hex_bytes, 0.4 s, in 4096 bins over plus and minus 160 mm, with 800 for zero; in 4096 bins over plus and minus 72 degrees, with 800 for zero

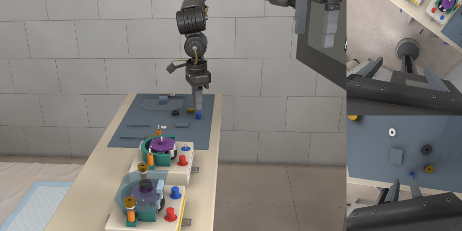R 57 558 1291, 0 100 0, -26 0 97, 26. L 283 220 854, 0 100 0, -18 0 98, 110. Base. Camera 623, -2 42 91, 100 4 0

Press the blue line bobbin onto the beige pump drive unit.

79D8F4881800800800C2C7FF8047FF800800800000800800800
